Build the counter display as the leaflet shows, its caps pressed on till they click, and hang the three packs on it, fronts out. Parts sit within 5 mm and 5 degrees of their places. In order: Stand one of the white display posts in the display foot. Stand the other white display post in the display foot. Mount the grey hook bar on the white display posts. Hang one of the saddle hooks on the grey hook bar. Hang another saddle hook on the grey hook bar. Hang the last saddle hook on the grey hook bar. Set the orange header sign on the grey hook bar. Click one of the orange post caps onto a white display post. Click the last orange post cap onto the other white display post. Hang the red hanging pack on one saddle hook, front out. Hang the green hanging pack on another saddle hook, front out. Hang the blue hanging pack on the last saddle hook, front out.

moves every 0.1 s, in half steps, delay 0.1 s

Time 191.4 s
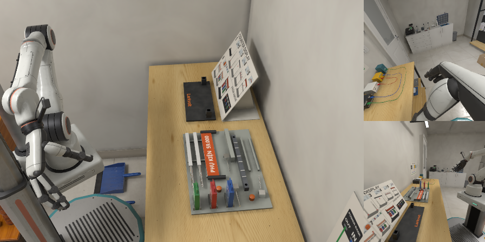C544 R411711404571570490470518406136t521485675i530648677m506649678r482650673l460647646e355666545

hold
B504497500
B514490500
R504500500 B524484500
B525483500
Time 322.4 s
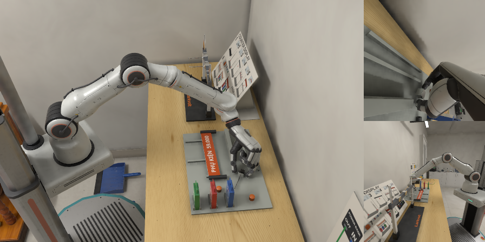C544 R553787470475581446592501460020t522537676i522595678m509562600r486557590l469556579e451675498

Rm500500503l501498504
Rm500500503r500500502l501500503
hold
Rm500500502
Rl500500501
R497494501
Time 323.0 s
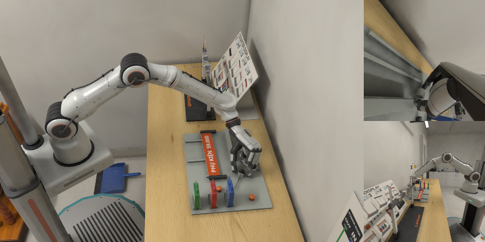C544 R553787470475581446592501460019t522538677i521595678m509562605r486557594l470555584e451675498

R497474501
R498452499
R500442496506494506500
R500450493512488515500
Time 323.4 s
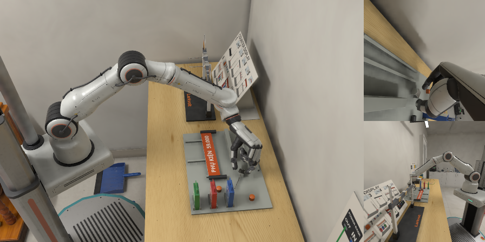C544 R553781470475581446592502460019t522538677i521595678m509562605r486557594l470555585e450672498

R502462489516482519500
R503472492521478520500
R501480491522476518500
R500480493521474515500
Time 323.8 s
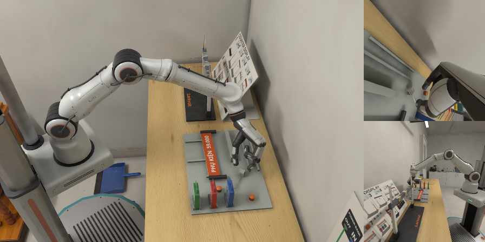C544 R554774469471583453595519475019t522538677i521595678m509562605r486557594l470555585e447667493

R499484494520472513500
R498484496520472510500
R498486496521470508500
R498488496520470505500
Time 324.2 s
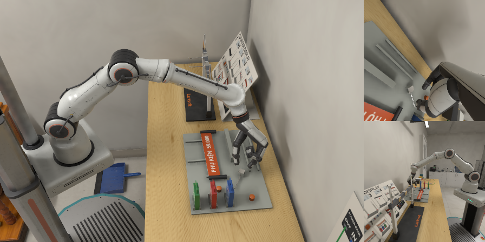C544 R554771468472586458595531499019t522538677i521595678m509562605r486557594l470555585e445664488

R498490496520468503500
R495490497518468502500
R493492496519468500500
R494492499518468497500
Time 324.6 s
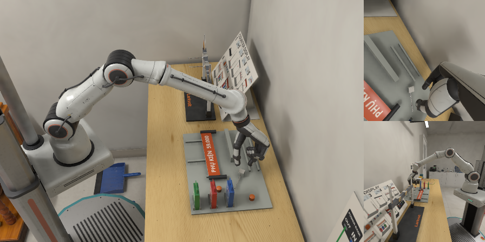C544 R554769468479591463591532526019t522538677i521595678m509562605r486557594l470555585e443661482

R494494499515466495500
R491496499514466492500
R491498499512466491500
R489498498512468489500
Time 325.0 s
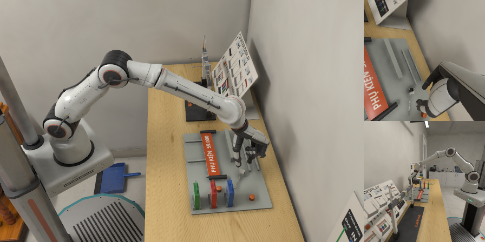C544 R554768468494595469581523554019t522538677i521595678m509562605r486557594l470555585e439658477

R490502501510468487500
R489502498508468486500
R490502501508468484500
R490502501504470482500
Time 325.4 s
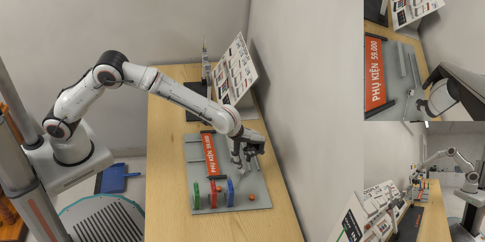C544 R554769468511596475567512573019t522538677i521595678m509562605r486557594l470555585e436656473

R489504503503470480500
R490506501501472479500
R491508499499474478500
R493510500498478480500
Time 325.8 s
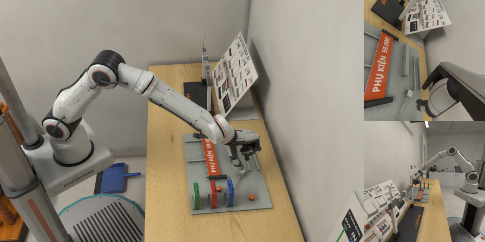C544 R553770468528594479553503585019t522538677i521595678m509562605r486557594l470555585e434655471

R496518500498484485500
R497522501496488491500
R497514501498494496500
hold
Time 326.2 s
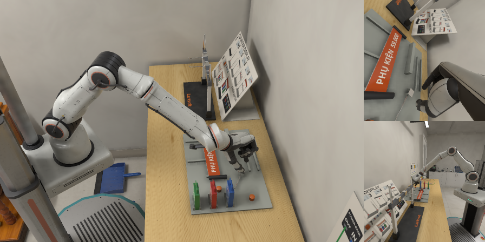C544 R553774468539590481543501590019t522538677i521595678m509562605r486557594l470555585e434655470

R497496501
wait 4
R498498503
hold
hold
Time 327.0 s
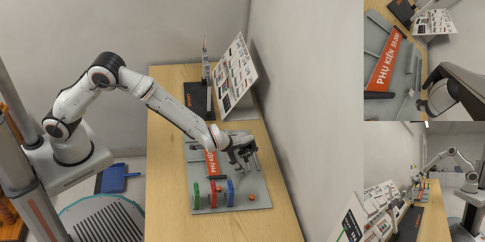C544 R553774469539590481543500590019t522538677i521595678m509562605r486557594l470555585e435655470

hold
R496518502
R496538502501498498500
R496548502
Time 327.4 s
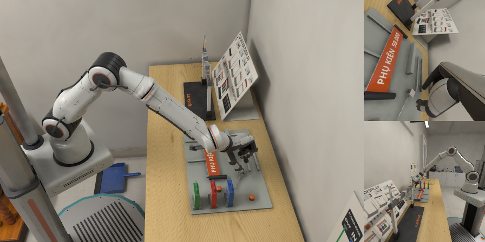C544 R553778469540590481542500591019t522538677i521595678m509562605r486557594l470555585e436657469

R497542501
R497530501498500499500
R497522501
R497510501
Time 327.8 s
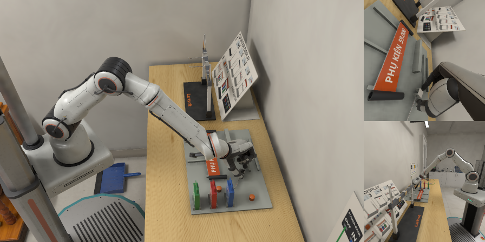C544 R553785469540590481542501591019t522538677i521595678m509562605r486557594l470555585e439660469

hold
R497498501
hold
hold
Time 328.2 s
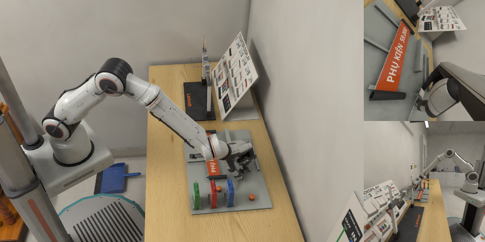C544 R553786469540590481542500591019t522538677i521595678m509562605r486557594l470555585e440660469

hold
Rt500502500i500497500
Rt500505500i500495500
Ri500494500
Rt499504500i500494500
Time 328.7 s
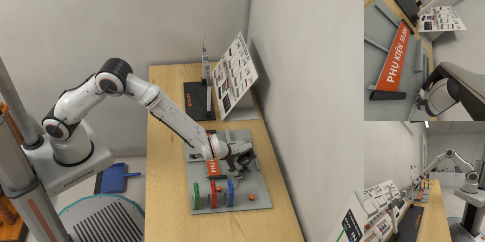C544 R553786469540590481542500591013t522542677i522591678m509562605r486557594l470555585e440660469

Rt500504500i501494500
Rt500504500i501494500
Rt500501500i500498499
Rt501507498i501492497m500500498r499500498l500501498
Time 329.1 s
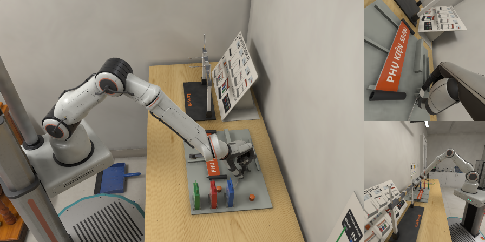C544 R553786469540590481542500591009t521544677i522587679m509562605r486557594l470555585e440660469

Rt501514496i502485495m500499495r500500496l501500496
Rt502519494i503482494r500500496l501501496
R499498502m500500495r500500496l501501496
Ri503482494m500500495r500500496l501501496
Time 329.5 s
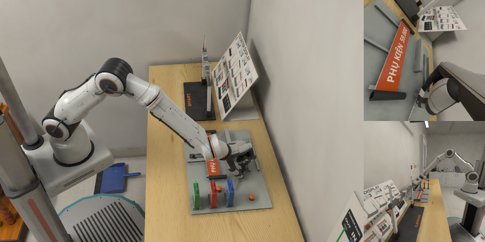C544 R553786469540590481542500591007t521545676i522585678m509562600r486557590l470556580e440660469

R497498501m500500496r500500496
Rm500500496r500501496l500501497
Rm500500496r500501496l500501497
hold
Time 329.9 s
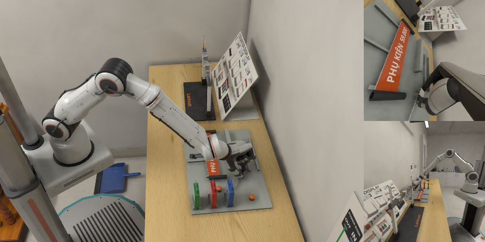C544 R553786469540590481542500591007t522545676i523585678m509562595r486558585l470557576e440660469

Rm500500496r499501497l500501497
hold
Rm500501497r499502498l500501498
hold
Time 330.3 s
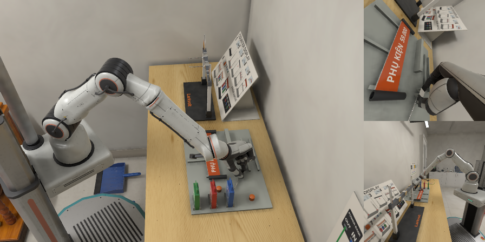C544 R553786469540590481542500591007t522545676i523585678m510562590r486559581l469559573e440660469

hold
R497474501m500501500r500502499
R496448502
R497426512503500502500
R496416526506500506500
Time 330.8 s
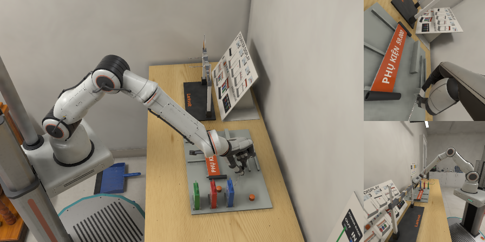C544 R553779469540590481542500591008t522545676i523585678m510564589r486561580l469559572e437658469

R497412543509500512500
R496416559513502517500
R494422570512504522500
R493424576510504522500
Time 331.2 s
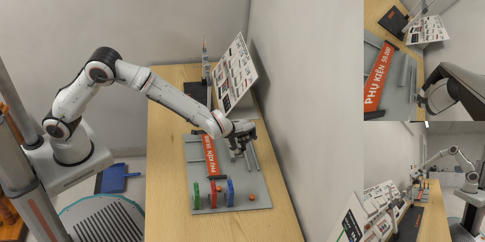C544 R552760482529595489544497590008t522545676i523585678m510564589r486561580l469559572e432652474

R492428577506506525500
R491428579503508525500
R491430579500512523500
R491430579498514522500
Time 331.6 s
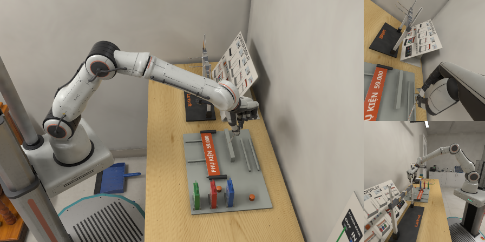C544 R550747497514599490548502588008t522545676i523585678m510564589r486561580l469559572e431651479

R492428582495518520500
R492430582492520516500
R492432582492522514500
R490432584488524511500
